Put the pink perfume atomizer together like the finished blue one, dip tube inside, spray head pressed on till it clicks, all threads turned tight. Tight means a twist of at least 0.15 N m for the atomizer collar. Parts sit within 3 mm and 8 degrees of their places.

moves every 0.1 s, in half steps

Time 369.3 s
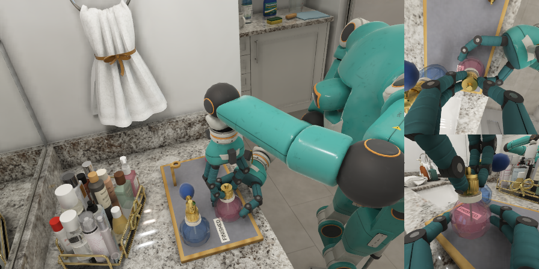C533 R507652393441518421420501560066t500456645i512539647m488540646e591660492 L509634391500600500593500538017t500517645i512484646m488480647e558579335

hold
L500500500501504498500t500475487i500518492m500524490
L500500500501506498500t500491497i500507498m500509498
L500500500500506500500t500501500i500499500m500499500
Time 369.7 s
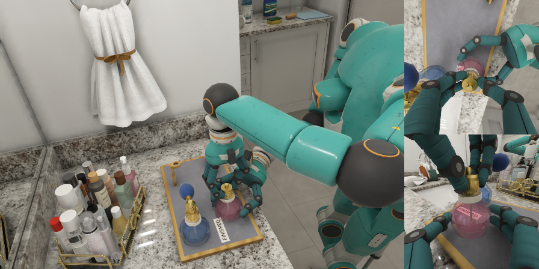C533 R507652393441518421420501560066t500456645i512539647m488540646e591660492 L509634391501600500593499536019t500518645i512484646m488480647e557579335

L501500498500508500500t500502500i500498500m500498500
L501502498500508500500t500502500i500497500m500497500
L499500497500506500500t500503500i500497500m500496500
L500488500t500506500i500494500m500495500
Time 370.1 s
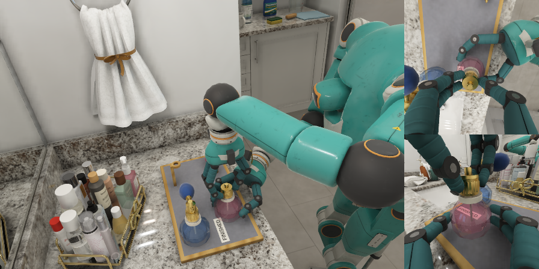C533 R507652393441518421420501560066t500457645i512540647m488540646e591660492 L509634391501600500595499531027t500521645i512479646m488476647e558579335

L497474505502500501500t500506500i500493500m500497499
L487468527506500501500t500504500
L476472553510502503500i500498500
L464486578514504503500
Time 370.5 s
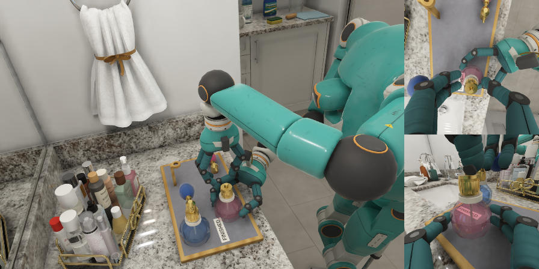C533 R507652393442518421420501559066t500457645i512540647m488540647e590660492 L505628399499600505595499531036t500526645i512474646m488474646e554579338

L462502595518504505500
L477516606526504507500e464520537
L493526605529504509500
L505540596527504508500
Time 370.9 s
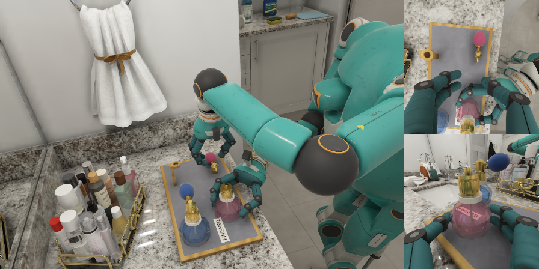C533 R507652393442518421420501559066t500457645i512540647m488540647e590660492 L501632422495597524596498527036t500526645i512474646m488474646e546583346

L508552582522502505500
L507548554514502503500
L504538527507502504500
L501522510
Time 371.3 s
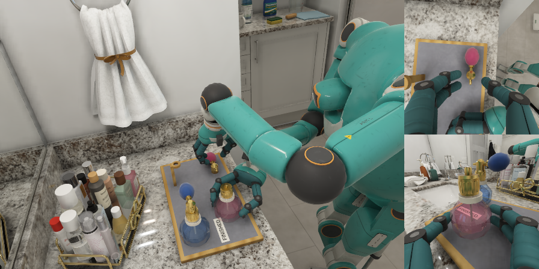C533 R507652393442518421420501559066t500457645i512540647m488540647e590660492 L502642432493594532597499526036t500526645i512474646m488474646e543591349

hold
hold
hold
L500514500
L497526501502502501500
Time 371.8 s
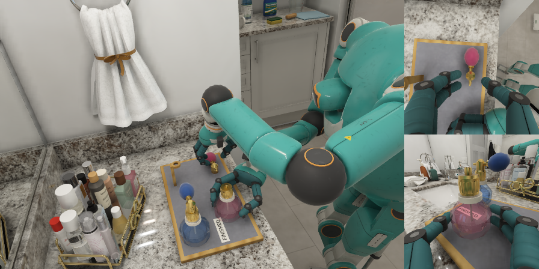C533 R507652393442518421420501559066t500457645i512540647m488540647e590660492 L502643432493594532597499526036t500526645i512474646m488474646e544592349

L498532504
L498530504
L498532504
L500528504
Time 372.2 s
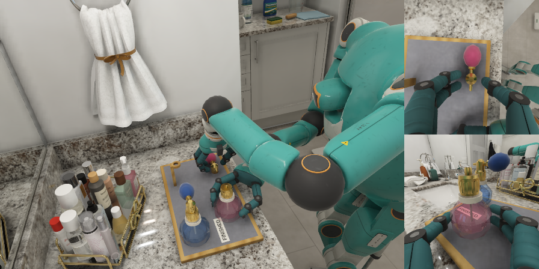C533 R507652393442518421420501559066t500457645i512540647m488540647e590660492 L502649433492594533597499525036t500526645i512474646m488474646e543595349

L501518503
hold
hold
hold
Lt500495500i500505500m500505500
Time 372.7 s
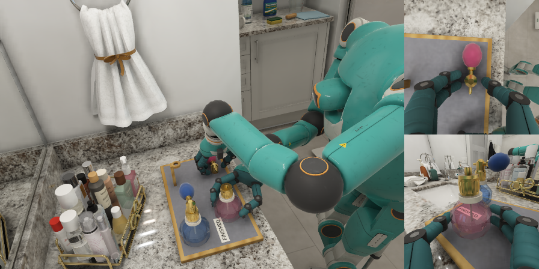C533 R507652393442518421420501559066t500457645i512540647m488540647e590660492 L502652433493594533597499525036t500526645i512474646m488474646e543597349

hold
Lt500495500
Lt500495500i500504500m500504500
Lt500495500i500504500m500504500
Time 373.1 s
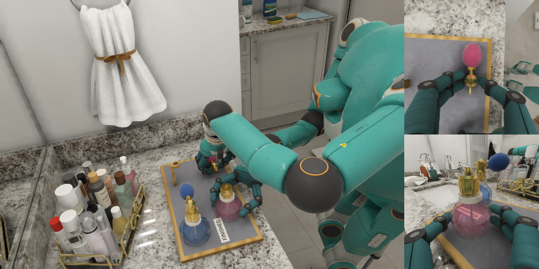C533 R507652393442518421420501559066t500457645i512540647m488540647e590660492 L502652433493594533597499525025t500521645i512479646m488479646e543597349

Lt500495500i500504500m500504500
Lt500495500i500504500m500504500
Lt500495500i500504500m500504500
Lt500501500i500505500m500504500
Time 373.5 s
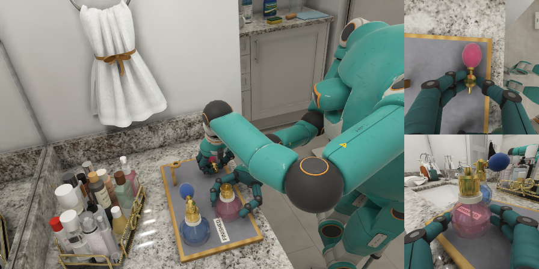C533 R507652393442518421420501559066t500457645i512540647m488540647e590660492 L502652433493594533597499525016t500516646i512483647m488484647e543596349

Li500499500m500505500
Lt500485493i500510496m500510496
Lt500469484i500520491m500518491
Lt500468482i500523489m500520490
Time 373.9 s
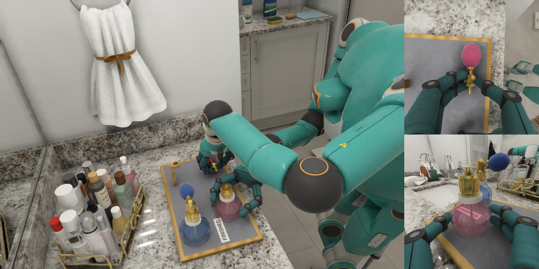C533 R507652393442518421420501559066t500457645i512540647m488540647e590660492 L502652433493594533597499525012t500514645i512485646m488486646e543597349

Lt500473486i500521491m500518492
L498494499t500471483i500524489m500522490
L498484499m500522489
L498472499501500503500t500468480i500527487m500525487
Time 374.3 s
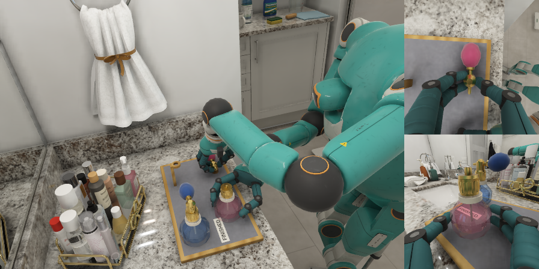C533 R507652393442518421420501559066t500457645i512540647m488540647e590660492 L502650433492594533597499525011t500513644i512485646m488486646e543596349

L498464495t500465477i500529485m500527485
L496454478
L490440451501498498500t500466478
L489438428501496498500
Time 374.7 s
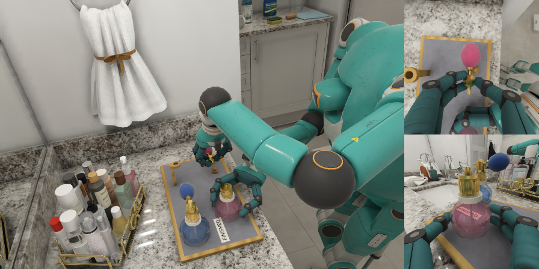C533 R507652393442517421420501559066t500457645i512540647m488540647e590660492 L500639426492594534597499526011t500513644i512485646m488486646e546591346

L494446410500494500500
L503456402500492500500
L518462400498492499500
L532464403498492499500e575454445
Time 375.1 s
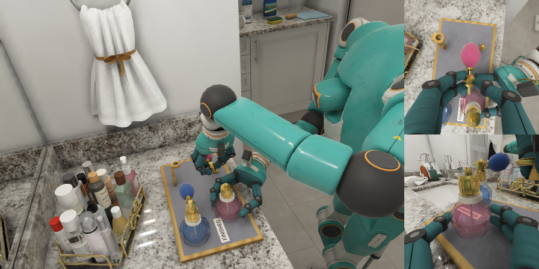C533 R507652393442517421420501559066t500457645i512540647m488540647e590660492 L502629405490594533595499531011t500513644i512485646m488486646e558583334

L540464410500492500500
L537472427500494500500
L529488447500496500500
L516498470500496500500
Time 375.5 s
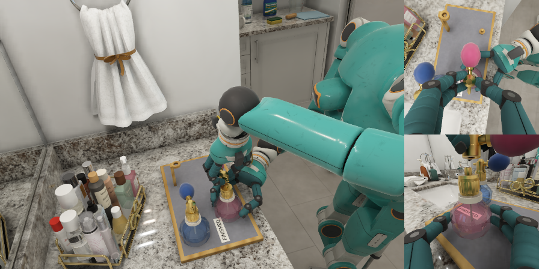C533 R507652393442517421420501559066t500457645i512540647m488540647e590659492 L509624391488594533593500536011t500513644i512485646m488486646e573574325

L507500488
hold
hold
L499500502
L500504504497500501500
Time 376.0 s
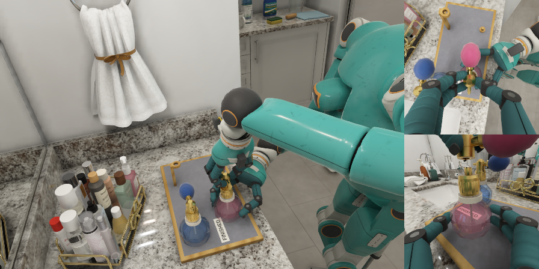C533 R507652393442518421420501559066t500457645i512540647m488540647e590659492 L510624390488594532593500536011t500513644i512485646m488486646e575573325

L502506505494500503500
L502508505492500507500
L501510503493500508500
L500510500
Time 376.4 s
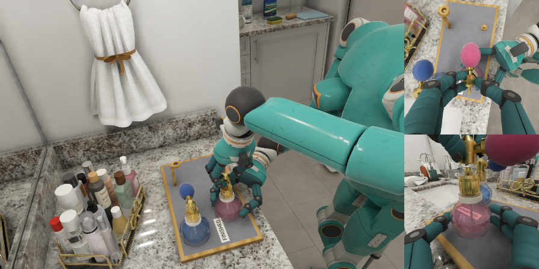C533 R507652393442518421420501559066t500457645i512540647m488540647e590659492 L510626391484595528593505536011t500513644i512485646m488486646e575574325

L500510500
L500510500t500467479m500528484
L500512500
L499514502
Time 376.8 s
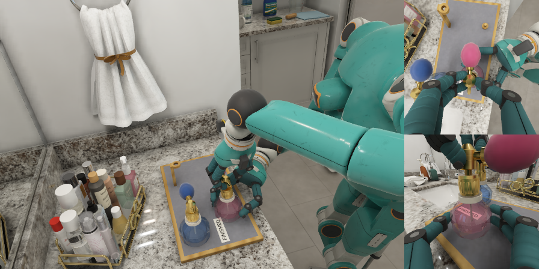C533 R507652393442518421420501559066t500457645i512540647m488540647e590659492 L510628391483595528593506536011t500513644i512485646m488486646e575574325

L499518502498500499500
L500522500
L500524500
L500526500t500466478i500529486m500527486
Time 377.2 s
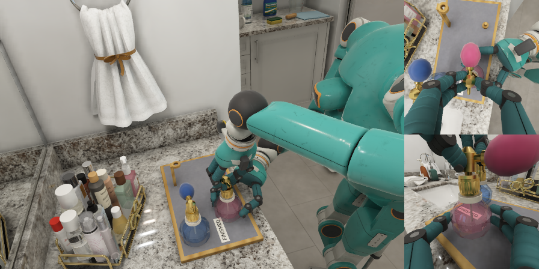C533 R507652393442517421420501559066t500457645i512540647m488541647e590659492 L510629391482595527593507536010t500512644i512484646m488486645e575574325

L500530500
L497530501
Rt500516498i500486498m500486499 L498532499
L498536499
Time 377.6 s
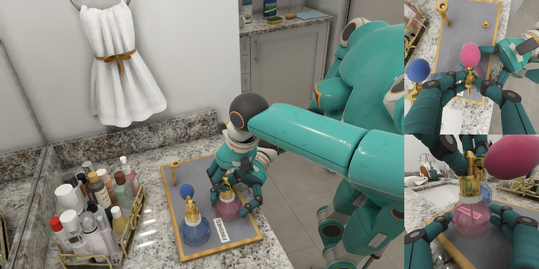C533 R507652393442517421420501560066t500458645i512541647m488541647e590659492 L510630391482595527593508536010t500512644i512484646m488485645e575574325

L498540499
R496502498 L496502498500500500500
L496502498500500496500
hold
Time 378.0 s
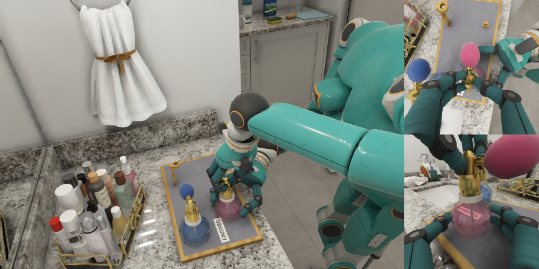C533 R507652393442517421420501559066t500457645i512540647m488541647e590660492 L510629391482595527593507536010t500512643i512484646m488485645e575574325

hold
hold
hold
L500500500501500498500
L500498500
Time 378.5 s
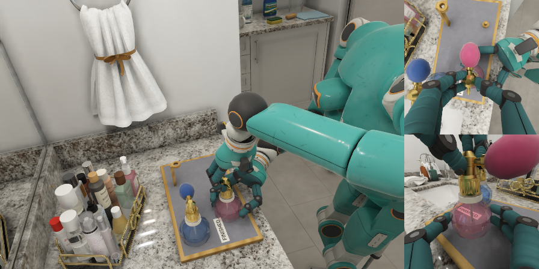C533 R507652393442517421420501559066t500457645i512540647m488541647e590659492 L510629391483595527593507536010t500512643i512484646m488485645e575574325

hold
L499496502
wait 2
Rt500512499i500489499m500489499 L500500500t500474485i500523489m500522490
Rt500504500i500496500m500496500 Lt500491496i500508497m500508497
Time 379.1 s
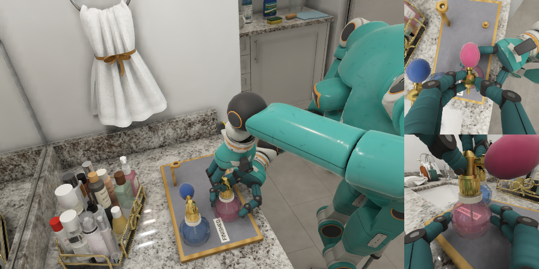C533 R507652393442517421420501560066t500457645i512540647m488541647e590659492 L510629391483595527593506536011t500512643i512484646m488485646e575574325

Rt500499500i500501500m500501500 L500502500t500501500i500499500m500499500
Rt500498500i500502500m500502500 Lt500502500i500498500m500498500
Rt500497500i500503500m500503500 L500504500t500503500i500497500m500497500
R501502503t500496500i500504500m500504500 Lt500503500i500497500m500496500
R505496507t500489500i500512500m500512500 L501492498t500511501i500492500m500490501
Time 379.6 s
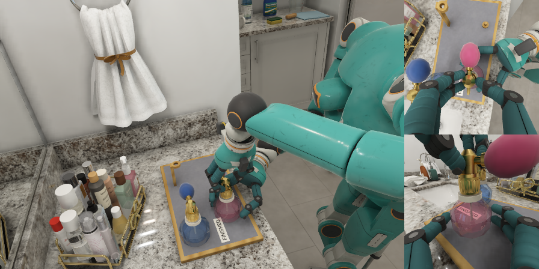C533 R507653393442518421420501559074t500453645i512544647m488544647e590659493 L510629391483595527593506536018t500515644i512480647m488481646e575575325

R510492515t500491500 L504474497t500511501i500494499m500489500
R515492519 L504448493m500493500
R516492520 L506428489t500504501i500499500m500499500
R519488524 L507412488
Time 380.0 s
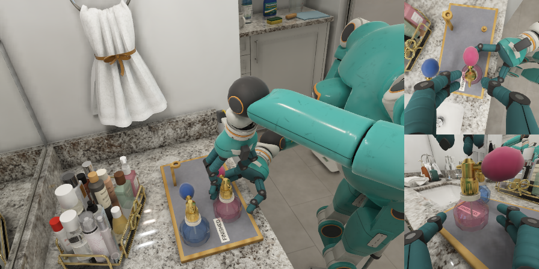C533 R510651397442517421420501559092t500445645i512554647m488554647e593662495 L510619389483595527593506536036t500526645i512474646m488472646e576572325

R525482534 L508410486
R536476547 L508428489
R546472557 L508450493
R543474551 L506476497
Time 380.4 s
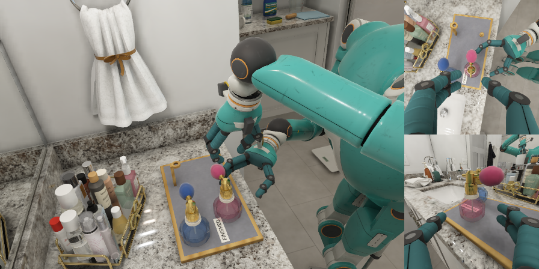C533 R517646407441518421420501560093t500445645i512554647m488555647e598666502 L512603387483595527593506536036t500527646i512474647m488473646e577568325

R531480535 L501492498
R506488515
R487490502
R494484506
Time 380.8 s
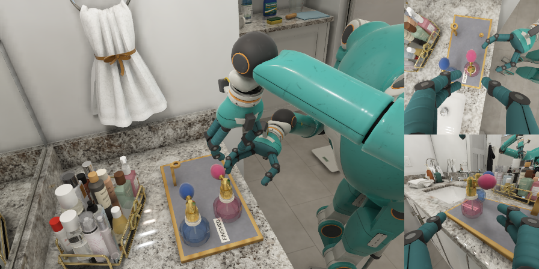C533 R520642411442517421420501560093t500445645i512554647m488555647e599667505 L512602387483595527593506536036t500527646i512474647m488473646e577568325

R511482513 L500502500
R512490511
hold
R500500500
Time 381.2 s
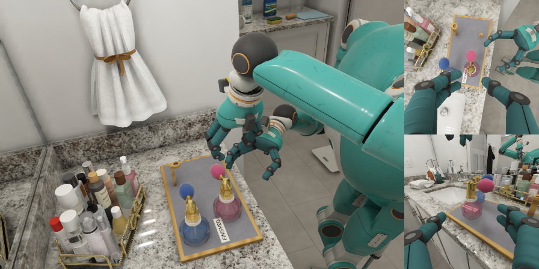C533 R521640413441517421420501560093t500445645i512554647m488555647e600667506 L512602387483595527593506536036t500527646i512474647m488473646e577568325

hold
hold
hold
hold
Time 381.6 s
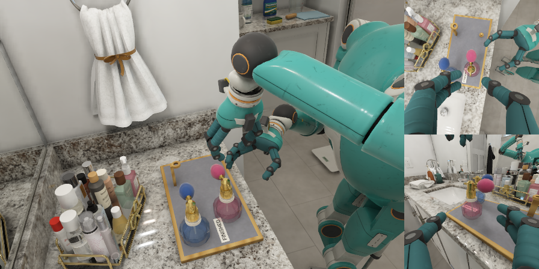C533 R521640413442517421420501559093t500445645i512554647m488555647e600667506 L512602387483595527593506536036t500527646i512474647m488473646e577568325

hold
hold
hold
hold
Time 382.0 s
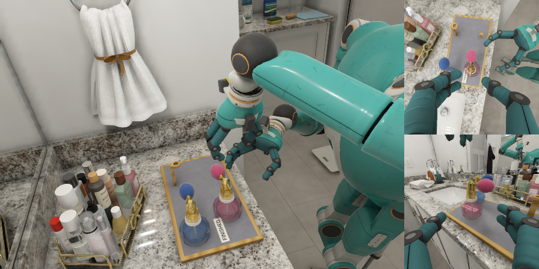C533 R521640413442517421420501559093t500445645i512554647m488555647e600667506 L512602387483595527593506536036t500527646i512474647m488473646e577568325

done
